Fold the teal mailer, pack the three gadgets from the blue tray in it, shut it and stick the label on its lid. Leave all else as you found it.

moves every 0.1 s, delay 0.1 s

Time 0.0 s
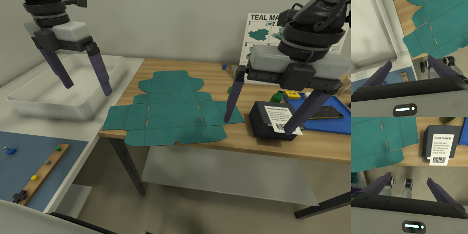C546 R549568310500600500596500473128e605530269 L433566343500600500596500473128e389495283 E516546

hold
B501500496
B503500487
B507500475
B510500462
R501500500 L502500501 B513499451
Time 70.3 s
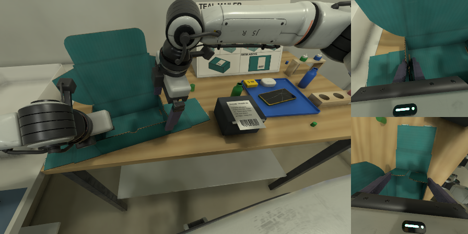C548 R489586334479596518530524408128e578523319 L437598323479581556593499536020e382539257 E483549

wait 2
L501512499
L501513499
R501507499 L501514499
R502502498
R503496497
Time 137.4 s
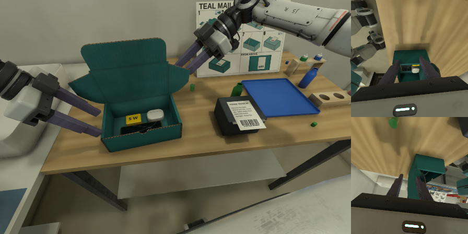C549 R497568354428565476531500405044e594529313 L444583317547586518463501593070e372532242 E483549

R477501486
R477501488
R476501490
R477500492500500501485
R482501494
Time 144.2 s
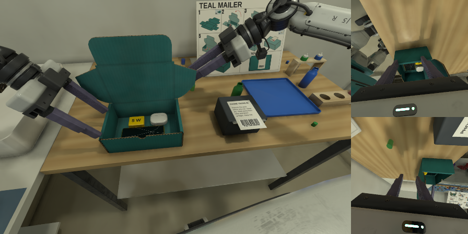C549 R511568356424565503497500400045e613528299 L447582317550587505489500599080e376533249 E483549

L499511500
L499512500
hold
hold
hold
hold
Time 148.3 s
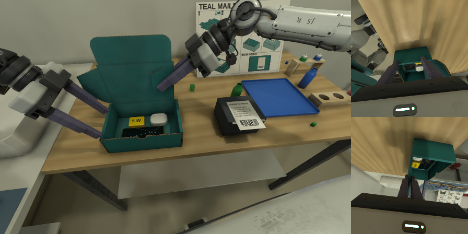C548 R487568341424565491511500401009e602526308 L446583317551586505490500599079e376534249 E483549

L498475503499497498460
L495460506501496495460
L493457508502495493500
L493458508502494492500
L494458508502494492460
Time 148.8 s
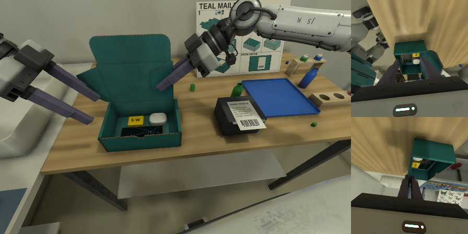C549 R487568341424564492510500401009e602526307 L444568319556583508484501599063e376530248 E483549

L494458508502495493460
L494459511502495493477e502488501
Re500496499 L496462516502495493500e504488504
L499472526502495493500e508492511
L501481536502494493500
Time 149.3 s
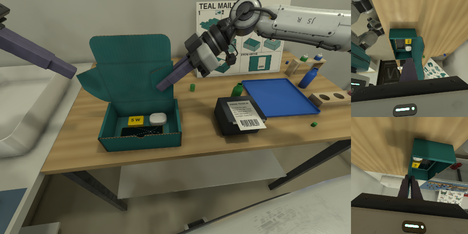C549 R487568341424564492510500401009e602525307 L441545325565574518474500597000e376524248 E483549

L502488542503494493500
L505492540503495493500
L519496526502501496500
L535500510501508499500
L542501503500511500500
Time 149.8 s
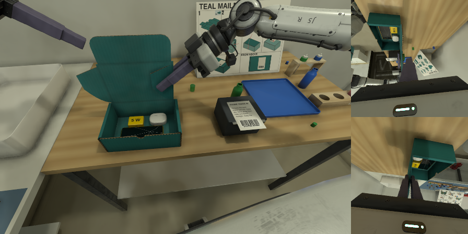C549 R487568341424564492510500401009e602525307 L445538344573564524468501595000e385523259 E483549

L542501503500511500500
L542501503500511500500
L539500502500510500500
L523500501500506500500
L507500500
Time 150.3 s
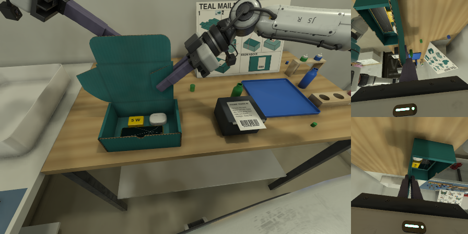C549 R487568341424564492510500401009e602525307 L468538345576565508489501599000e400522272 E483549

hold
hold
L499492493
L499486485
L500491479501501500500
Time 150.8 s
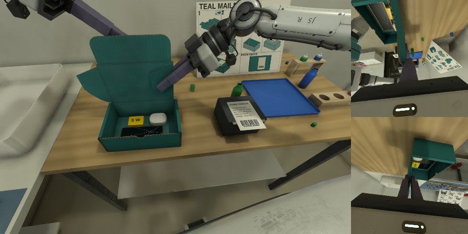C549 R487568341424564492510500401009e602525307 L470537344576565507490501600000e400522272 E483549

L502502478
L502510478e482505487
L502516480
L502522483
L501527487
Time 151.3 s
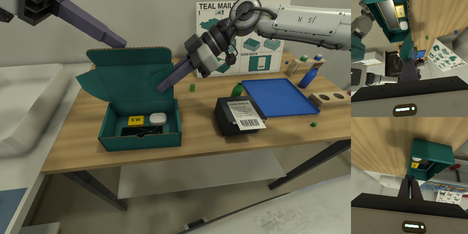C548 R487568340424565492512501401009e602525307 L471537333576564508490499600000e390523265 E483549

L501528490
L501527492
L500524496
L499522503
L499519504
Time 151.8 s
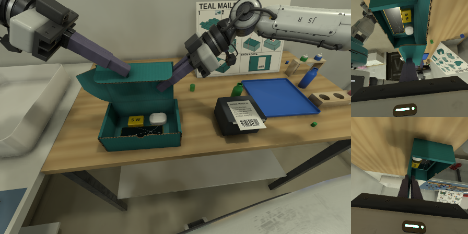C548 R487568340424564492511501401009e602525307 L471549328577564508491499600000e385530261 E483549

L499515504
hold
L499506501
L500498497
L500489495
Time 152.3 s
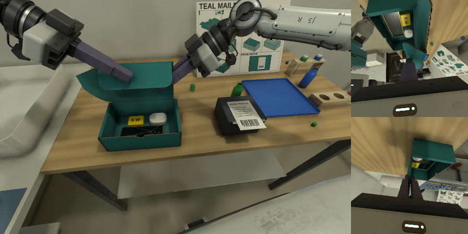C548 R487568341424564492511500401009e602525307 L471553329577564507491499600000e386532261 E483549

L500482499
L499479505
L499477509
L496478510500499500540
L479485506500494500540
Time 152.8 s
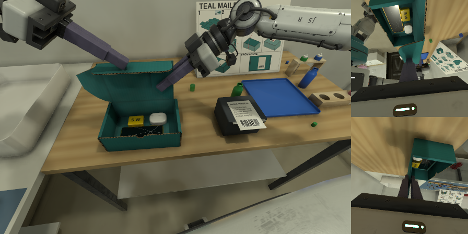C549 R487568341424564492510500401009e602525307 L471543330576564507491500600000e388527263 E483549

L460491500500489500540e479494476
L451493497500486500540
L452493499500486500528
L455499507500486500500
L459506516500487500500
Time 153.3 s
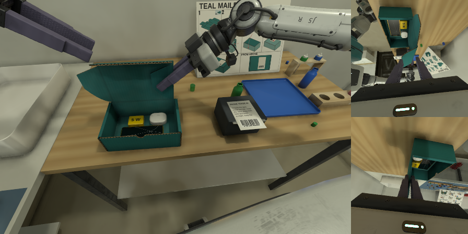C548 R487568341424564492510500401009e602525307 L451536331573564522472500596044e379524252 E483549

L467514527499492500500
L475521534
L483530533
L488537526
L495543515
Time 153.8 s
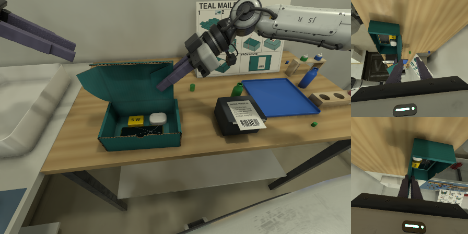C549 R487568341424564492510500401009e602525307 L434545345571564530460501592044e380528254 E483549

L501546505501500500500
L501540501501505500500
L500530500500510500500
L501516500500507500500
L501505500
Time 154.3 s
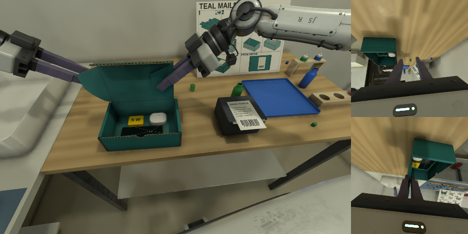C549 R487568341424564492510500401009e602525307 L433567349573564525468501595044e383538258 E483549

hold
hold
L501500488500505501500
L502500477500510501500e495496495
L506500475500512500500
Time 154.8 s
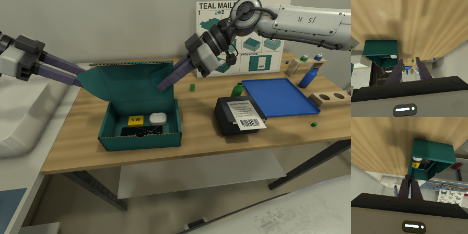C549 R487568341424564492510500401009e602525307 L433568347574564521472500596044e383538258 E483549

L511500477500511499500
L516500481499510500500
L520500484499508500500
L524500489
L525500494
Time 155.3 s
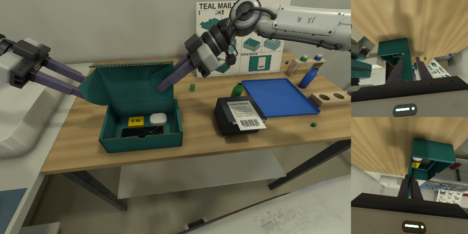C549 R487568340424564491512500401009e602525307 L440569335576565507491500600044e382538257 E483549

L525500498500501500500
L526500500
L525500501
L523500502500500499486
L517500502
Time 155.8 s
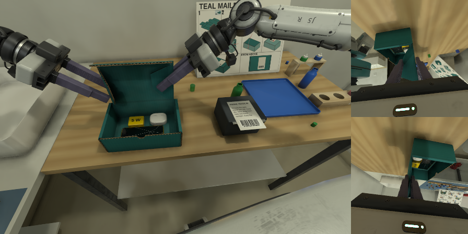C549 R487568341424564492511500401009e602525307 L453569334576565506492500600044e383539259 E483549

L512500502500499500471
L507500503
L503500505500500500463
L502500503
L502500503
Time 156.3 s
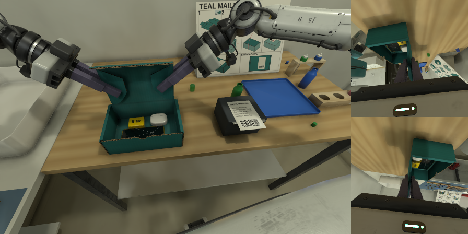C549 R487568340424564490513500401009e602525307 L459569336576565507491500600009e385539261 E483549

L502500506
L502500507
L502500505
hold
hold
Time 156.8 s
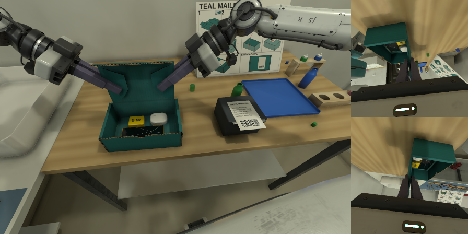C549 R487568341424564492510500401009e602525307 L459569338576565506492501600009e388539264 E483549

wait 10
L501500501500499499516
hold
hold
hold
L500500500500500500525
L499500497
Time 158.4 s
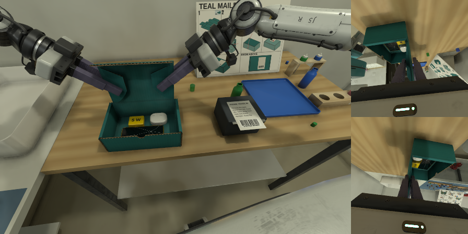C549 R487568341424564492510500401009e602525307 L459568338576564506492501600025e388539264 E483549

L498500494
L497500493
L495500493
L489500493
L484500493
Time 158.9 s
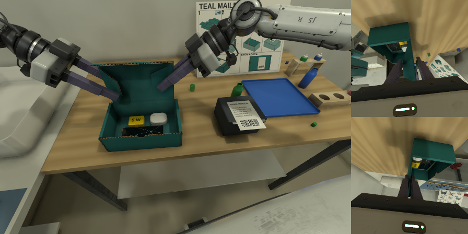C549 R487568341424564492510500401009e602525307 L458568335576564506492501600050e385539261 E483549

L479500495
L477501497
L474501498
L476501498500500500500e495496494
L485500499
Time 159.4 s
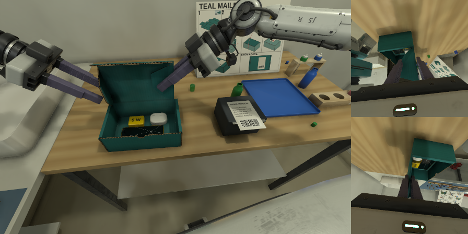C549 R487568341424564492510500401009e602525307 L446568333576564506492501600050e381540256 E483549

L495500499
hold
hold
hold
L498504489499500507520
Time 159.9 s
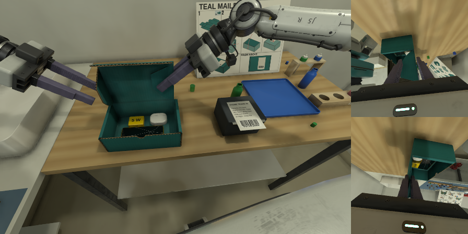C549 R487569341424564492510500401009e602525307 L442569332576564506492500600050e380539255 E483549

L496508478498500513500
L499512476498500515500
L505516479498500515500
L510518481498500515500
L512518484498500513500
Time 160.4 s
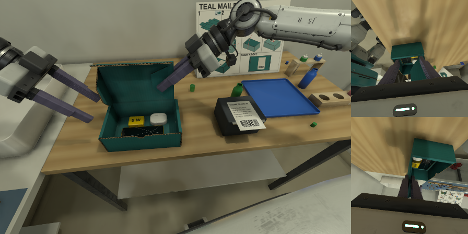C549 R487569341424564492510500401009e602525307 L443575322558581504491501600070e377535250 E483549

L508518491498501508500
L502515497
L500513500
L500510500
L500509500
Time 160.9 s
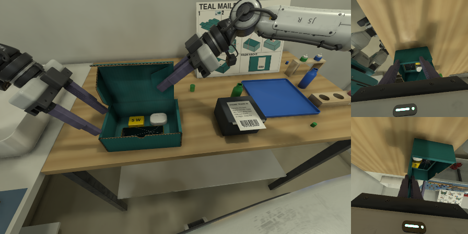C549 R487569341424564492510500401009e602525307 L446583318550586502492502600069e377535251 E483549

L499511500
L499512499
hold
hold
R499501501499501500516
hold
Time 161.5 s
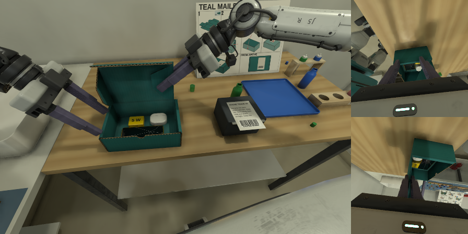C548 R487569341424564493510501401009e602525307 L446583319552586504492500600069e377536250 E483549

hold
hold
R499500502500500500500
hold
R500500500500501500523
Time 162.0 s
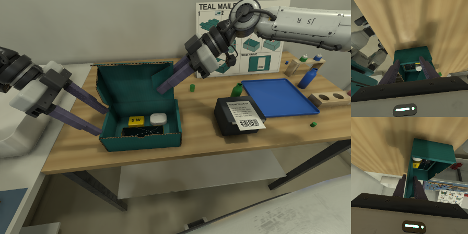C548 R487569341424564492510500400025e602525307 L446583319552586504492500600069e377536250 E483549

R501500497
R502500496500501500500
R503501495
R508501495
R514500497
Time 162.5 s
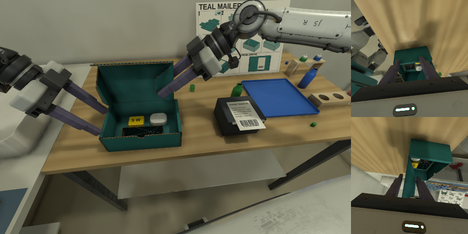C548 R488569338424564494509500400048e604525306 L446583319552586504492500600069e377536250 E483549

R519500499
R522501501
R524501502
R525501503
R522493500499500499540
